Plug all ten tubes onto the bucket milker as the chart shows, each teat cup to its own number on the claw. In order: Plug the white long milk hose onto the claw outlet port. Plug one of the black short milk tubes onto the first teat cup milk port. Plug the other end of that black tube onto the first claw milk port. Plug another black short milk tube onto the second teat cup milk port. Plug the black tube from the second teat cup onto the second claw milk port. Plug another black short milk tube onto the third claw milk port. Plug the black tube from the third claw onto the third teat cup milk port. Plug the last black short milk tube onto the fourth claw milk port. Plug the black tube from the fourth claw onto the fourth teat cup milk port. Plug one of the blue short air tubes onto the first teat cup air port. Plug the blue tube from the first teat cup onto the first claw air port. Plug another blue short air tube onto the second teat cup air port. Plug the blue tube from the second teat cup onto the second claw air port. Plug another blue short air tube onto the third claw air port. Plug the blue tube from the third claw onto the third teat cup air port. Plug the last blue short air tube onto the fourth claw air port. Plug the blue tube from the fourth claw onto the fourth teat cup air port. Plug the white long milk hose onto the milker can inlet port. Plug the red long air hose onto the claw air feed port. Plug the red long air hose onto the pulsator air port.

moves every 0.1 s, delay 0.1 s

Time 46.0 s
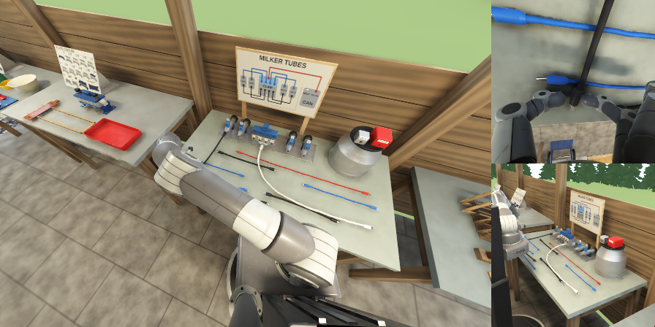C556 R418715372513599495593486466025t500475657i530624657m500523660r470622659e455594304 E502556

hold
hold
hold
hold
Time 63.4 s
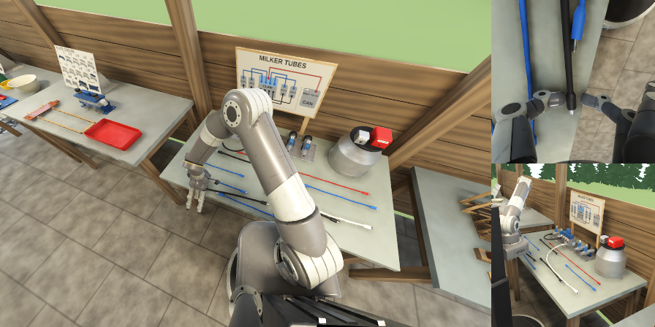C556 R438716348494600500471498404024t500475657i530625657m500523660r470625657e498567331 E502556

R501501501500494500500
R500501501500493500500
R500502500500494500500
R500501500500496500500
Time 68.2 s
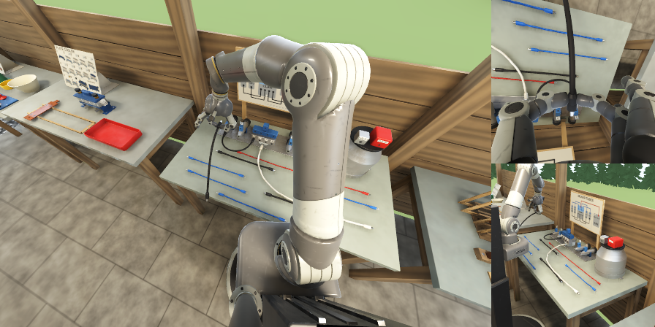C556 R467641396481598507407480532010t500481657i530595676m500514659r470595676e528538311 E502556

R517553538503503509500
R515555537504500509500
R514558534504499508500
R512559530504499507500
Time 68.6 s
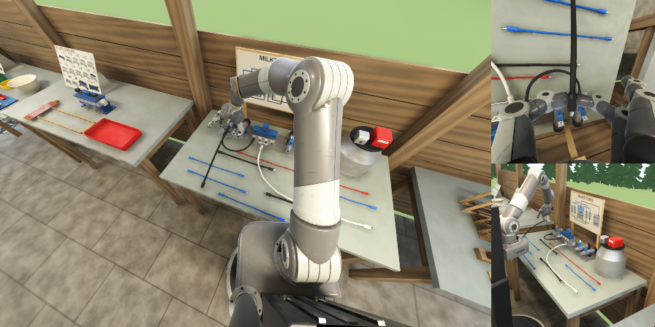C556 R474664413470595512413468536010t500481657i530595676m500514659r470595676e534549326 E502556

R510561527504499506500
R509561524504500505500
R508559520504500504500
R506552516504500502500
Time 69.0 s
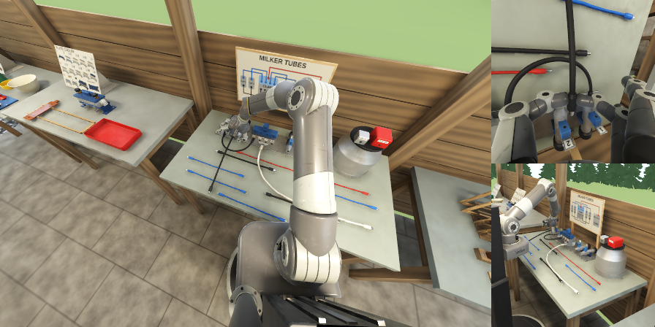C556 R479691425463592515415460535010t500481657i530595676m500514659r470595676e540568341 E502556

R504540511
R502527507503500500500
R501514503
hold
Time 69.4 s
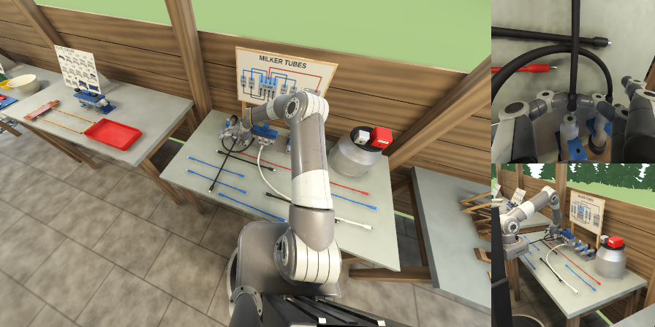C556 R481707430462591519416458534010t500481657i530595676m500514659r470595676e542582348 E502556

hold
hold
hold
hold
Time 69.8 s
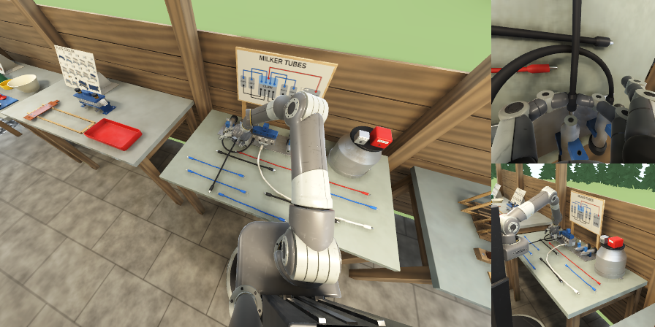C556 R481707430462591519416458534010t500481657i530595676m500514659r470595676e542582348 E502556

R499500500
hold
hold
hold
R502500504501501500500
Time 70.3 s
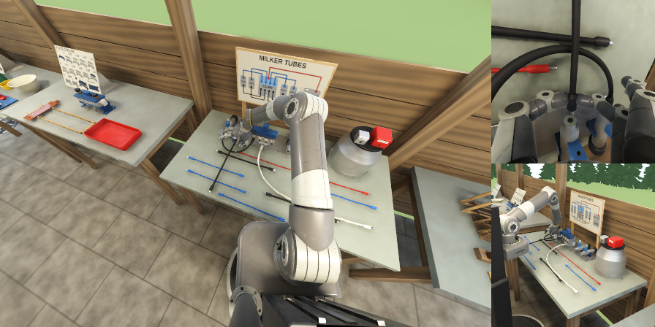C556 R481707430462591519416458534010t500481657i530595676m500514659r470595676e542582348 E502556

R503500508
R503500508
R503500507
R503500505
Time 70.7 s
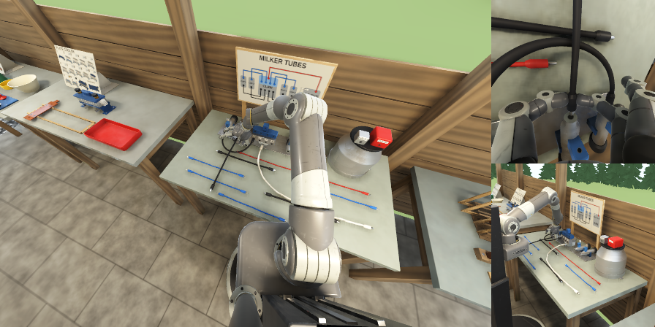C556 R482707432462590520416457534010t500481657i530595676m500514659r470595676e542583349 E502556

R502500505
R502500505
R502500505m500475485
R502499507
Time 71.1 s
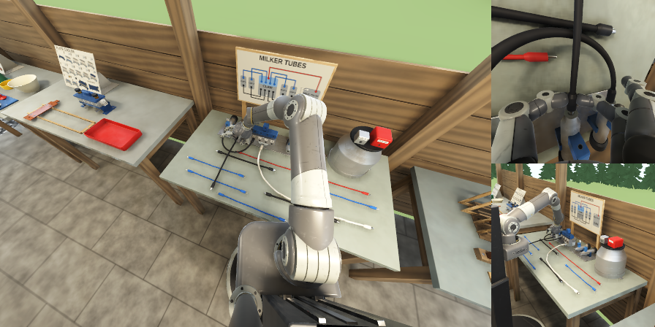C556 R483707434462590520416457534010t500481657i530595676m500514659r470595676e542585350 E502556

R503499509501500499500
R504499509
R504498510
R505498512
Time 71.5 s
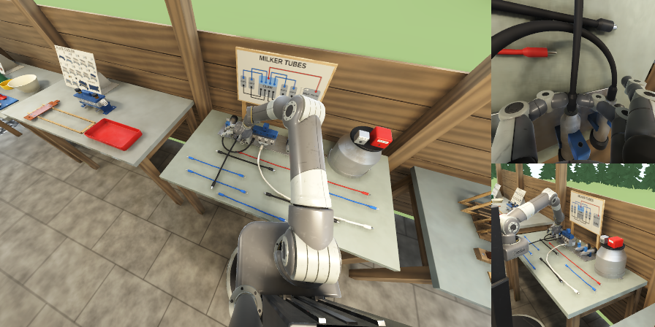C556 R483707436463591520416458534010t500481657i530595676m500514659r470595676e542586350 E502556

R506497513
R504498511m500474483
hold
hold
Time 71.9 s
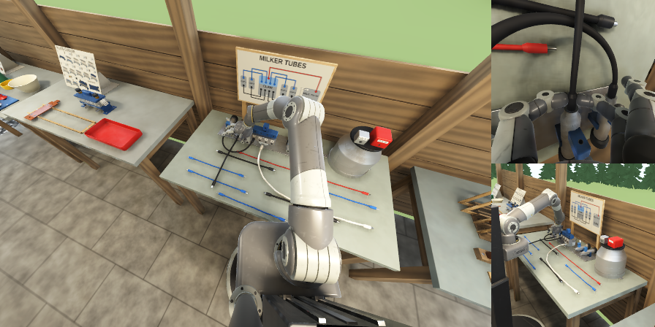C556 R484707438463591520416458534010t500481657i530595676m500514659r470595676e542587351 E502556

R502499504
R500499499
R499499498
R499499497
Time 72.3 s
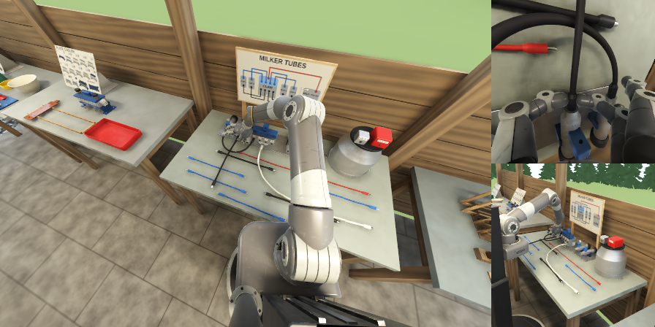C556 R484707437463591521416458534010t500481657i530595676m500514659r470595676e542586350 E502556

hold
hold
Rt500513493m500480488
R499500498t500504498m500492497
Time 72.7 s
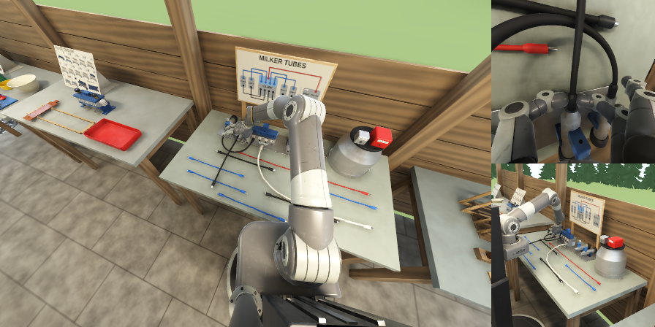C556 R484707436463591521416458534010t500481657i530595676m500514659r470595676e542585350 E502556

Rt500499500m500500501
Rt500498500m500501500
Rt500497499m500502499
Rt500497499m500503499
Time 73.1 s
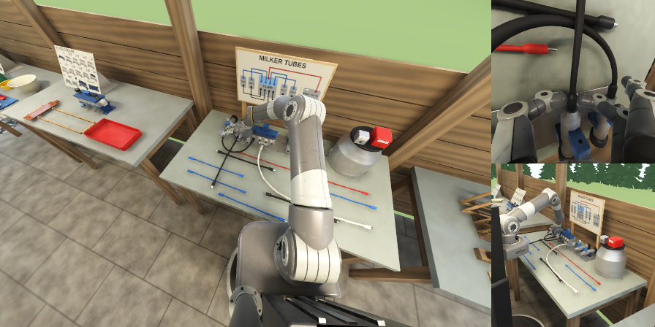C556 R484707436463591521416458534015t500478658i530595676m500516660r470595676e542585350 E502556

Rt500497499
Rt500498500m500502500
R501498499t500500501i500512494m500503501r500512494
R503491495i500520489r500520489
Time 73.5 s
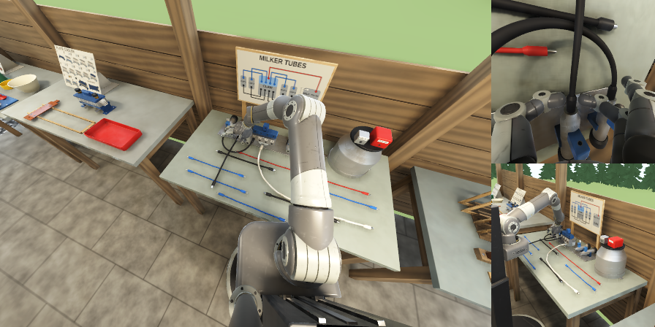C556 R483707436463591521416458534020t500475657i530595676m500519659r470595676e542585350 E502556

R503482490499502500500i500520488r500520488
R499471481495508498500i500516489r500516489
R495464474491515497500t500499500i500511491m500502500r500511491
R488464468487524496500i500507494r500507494
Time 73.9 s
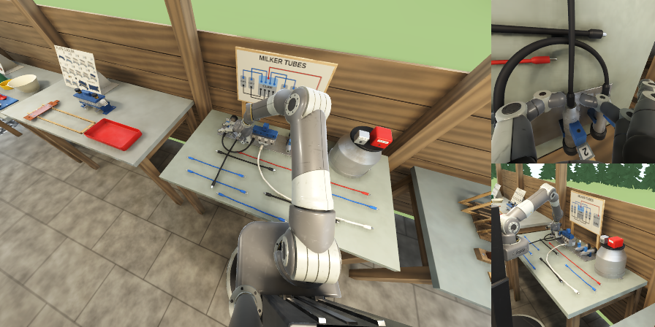C556 R483698430466592520419461543022t500476658i530620662m500521660r470620662e541577346 E502556

R486470466485531496500i500503497r500503497
R485481468485535498500i500505496r500505496
R487491472487537499500
R489498474488537499500i500503497r500503497
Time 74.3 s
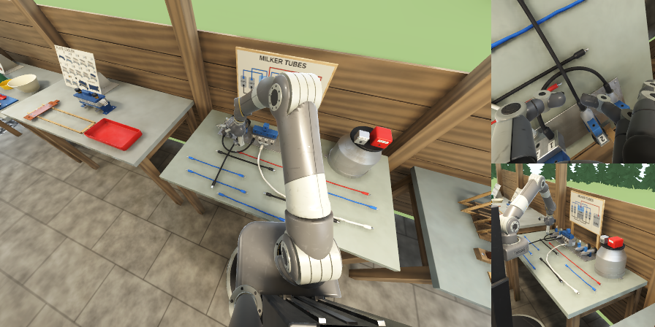C556 R479687417476596514443474578024t500475657i530622660m500522660r470622660e527560336 E502556

R488499475489536499500
R488500475490537499500
R488500475491537499500
R488500476492537498500
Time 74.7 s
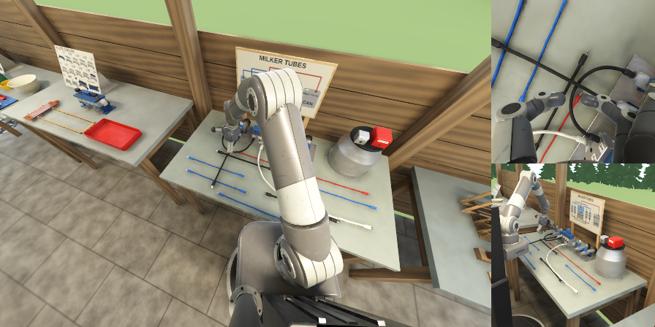C556 R473687405484598509503491600024t500475657i530624657m500522660r470625657e513556328 E502556

R488499476493537498500
R488500475493537498500
R489500475494538497500
R489500476494538497500
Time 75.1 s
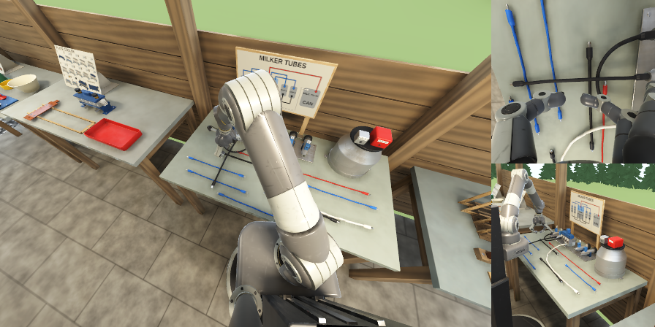C556 R468687394491599506557500582024t500475657i530625657m500522660r470625657e500553320 E502556

R488500476495537497500
R488500475496537496500
R488501475497538496500
R488501475497538496500
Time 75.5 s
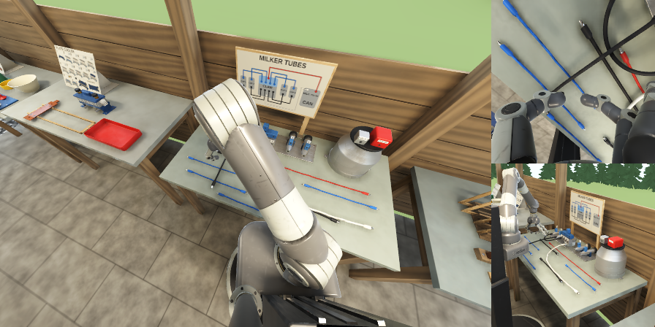C556 R463687383498600502593501537024t500475657i530625657m500522660r470625657e488553311 E502556

R489502475497538495500
R488510473497537495500
R485519470496536496500
R486530471494530498500
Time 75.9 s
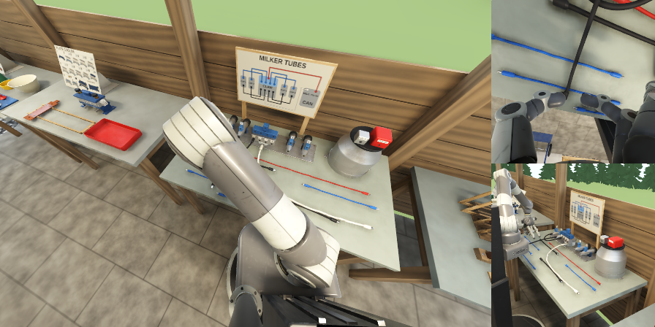C556 R457690371504600497598496480024t500475657i530625657m500522660r470625657e477556302 E502556

R488537474494522499500
R492532482495513500500
R494522488496506501500
R498511494498503501500
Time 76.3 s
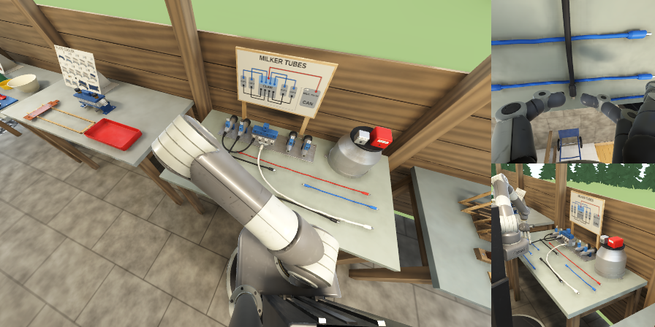C556 R453703361503599488587491452024t500475657i530625657m500522660r470625657e469565301 E502556

hold
R500499500
hold
R500500500500499500500
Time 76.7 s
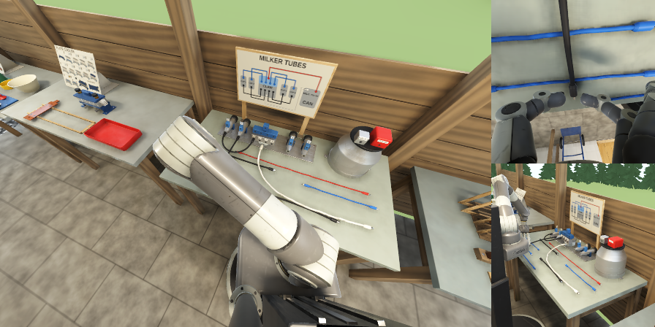C556 R452705360503599487587491451024t500475657i530625657m500522660r470625657e468566302 E502556

R500505498503496499500
R501510496506492498500
R501516495507491497500
R500519496506492497500
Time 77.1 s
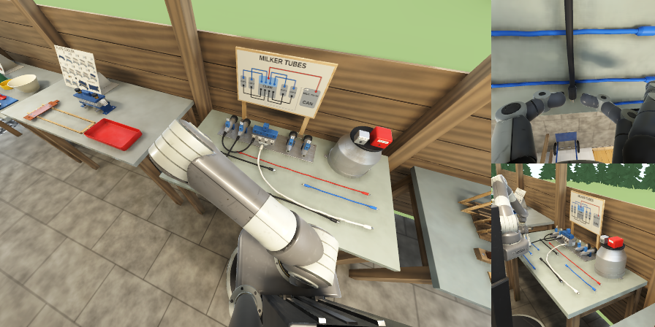C556 R452708359505600492590492457024t500475657i530625657m500522660r470625657e466567300 E502556

R495515499504495498500
R490508503502498499500
R486503505
R484502506
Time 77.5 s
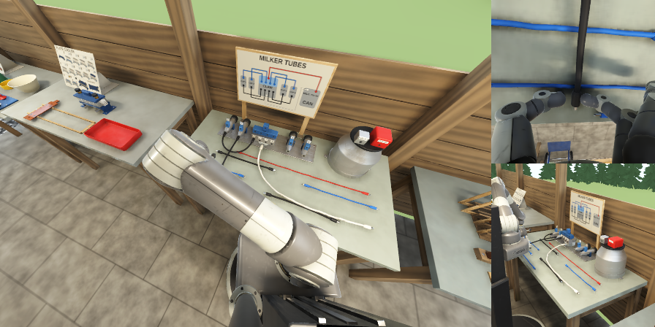C556 R449714359509600498592491463024t500475657i530625657m500523660r470625657e462571298 E502556

R484502507
R485503507
R485503506
R486503505
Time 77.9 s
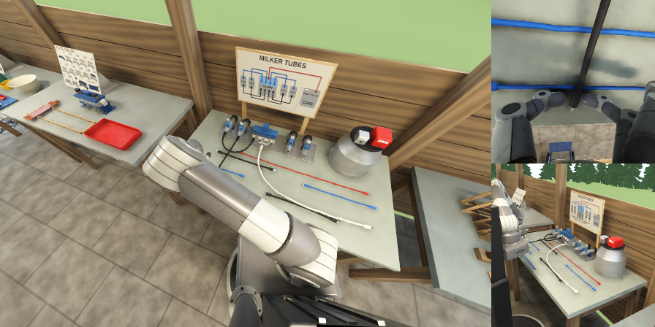C556 R443715362509600498592491463024t500475657i530625657m500523660r470625657e460575298 E502556

R492502503
hold
hold
hold
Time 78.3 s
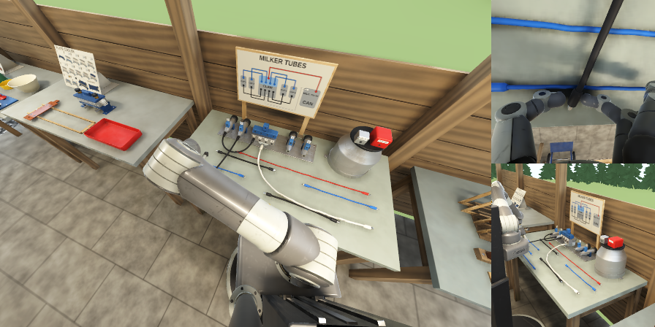C556 R440716363509600498592491463024t500475657i530625657m500523660r470625657e458578298 E502556

hold
hold
R501499500500504500500
R502500501500508500500
R502500501500509500500
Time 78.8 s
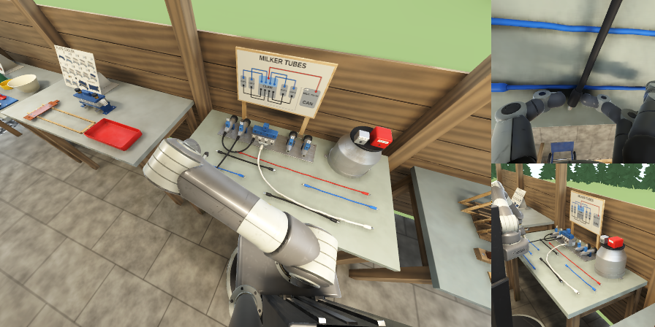C556 R440715363508600498591491461024t500475657i530625657m500523660r470625657e458578298 E502556

R502500501500509500500
R503500501500510500500
R503500501500510500500
R503500501500509500500
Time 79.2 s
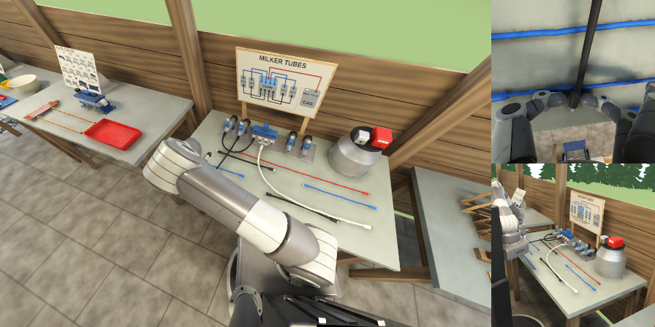C556 R440716364508600496586491449024t500475657i530625657m500523660r470625657e458579298 E502556

R502500500500508500500
R501500500500505500500
hold
hold
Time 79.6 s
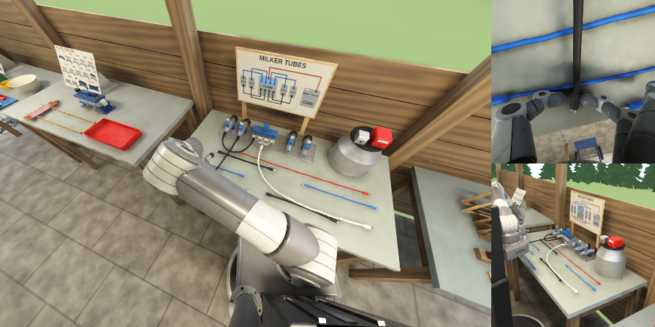C556 R441716364508600495578491438024t500475657i530625657m500523660r470625657e458579298 E502556

Rt500504500m500496500
Rt500505500m500495500
hold
Rt500503500m500495500
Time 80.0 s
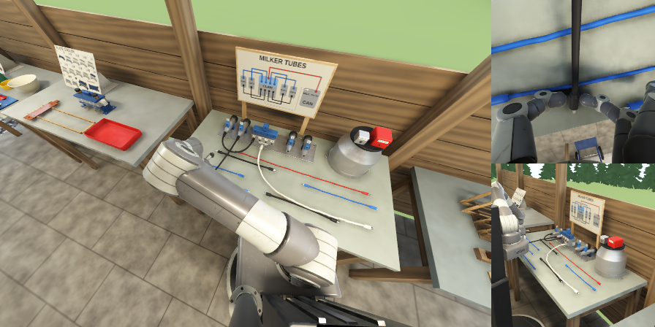C556 R441716364508600495578491438019t500478657i530625657m500520660r470625657e458579298 E502556

Rt500503500m500495500
Rt500501499i500499501m500495498r500499501
Rt500509495i500494505m500484491r500494505
Rt500516490i500493506m500474483r500493506
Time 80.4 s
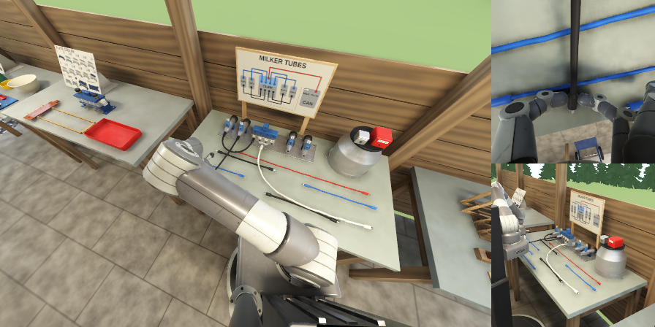C556 R441716364507600495578491438014t500480658i530625657m500517661r470625657e458579298 E502556

R501498500t500518490i500492506m500473482r500492506
R501492500i500492506r500492506
R500484500i500492506r500492506
R500478500t500517490i500492505m500473483r500492505
